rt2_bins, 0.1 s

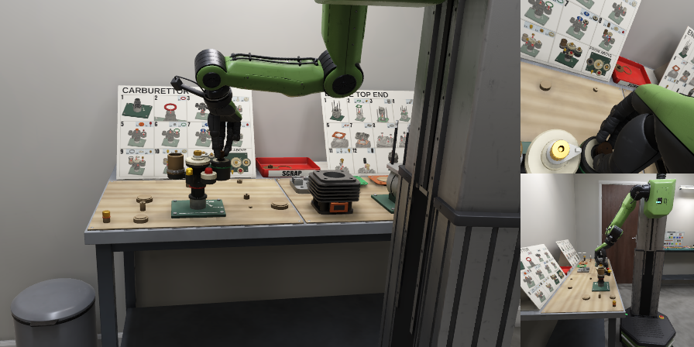R 292 -404 151, 3 3 -100, -34 -94 -4, 14, tips 15 32 125, 24 61 125, 7 62 126, -10 40 66. Base. Camera 221 719 414, -2 -96 -27, -100 1 4

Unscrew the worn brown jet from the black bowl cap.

0 128 128 128 128 128 128 232 128 130 127 127 128 127 128 127 127 128 128 127 128 128 128
